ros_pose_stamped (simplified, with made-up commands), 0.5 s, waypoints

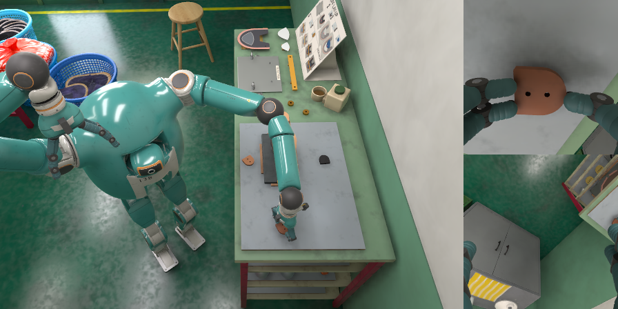R 256 -178 572, 20 1 -98, 0 100 1, 126, tips 0 -75 146, 12 74 147, -12 74 147. L 561 256 38, -1 1 -100, 95 -31 -1, 41, tips 0 29 130, 12 -29 131, -12 -29 131. Base. Camera 851 -198 1225, -46 36 -81, 64 77 -2
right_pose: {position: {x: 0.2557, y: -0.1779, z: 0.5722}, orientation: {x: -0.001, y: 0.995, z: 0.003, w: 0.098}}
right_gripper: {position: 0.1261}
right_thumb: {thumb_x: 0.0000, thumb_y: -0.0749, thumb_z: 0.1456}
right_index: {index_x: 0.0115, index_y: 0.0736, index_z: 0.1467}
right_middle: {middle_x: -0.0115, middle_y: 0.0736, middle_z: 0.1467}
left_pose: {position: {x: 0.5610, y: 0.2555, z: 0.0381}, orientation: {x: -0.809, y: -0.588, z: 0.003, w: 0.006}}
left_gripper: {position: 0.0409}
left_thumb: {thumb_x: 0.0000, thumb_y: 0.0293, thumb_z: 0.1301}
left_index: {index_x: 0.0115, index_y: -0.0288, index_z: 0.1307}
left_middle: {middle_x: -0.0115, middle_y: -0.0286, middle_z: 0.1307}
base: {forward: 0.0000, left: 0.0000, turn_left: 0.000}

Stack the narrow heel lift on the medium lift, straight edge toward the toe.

right_pose: {position: {x: 0.2559, y: -0.1778, z: 0.5721}, orientation: {x: -0.001, y: 0.995, z: 0.003, w: 0.098}}
left_pose: {position: {x: 0.5460, y: 0.2696, z: 0.1451}, orientation: {x: -0.625, y: -0.781, z: 0.007, w: 0.003}}
left_gripper: {position: 0.0263}
left_thumb: {thumb_x: 0.0000, thumb_y: 0.0183, thumb_z: 0.1251}
left_index: {index_x: 0.0115, index_y: -0.0188, index_z: 0.1272}
left_middle: {middle_x: -0.0115, middle_y: -0.0191, middle_z: 0.1273}
base: {forward: -0.0001, left: -0.0001, turn_left: 0.000}
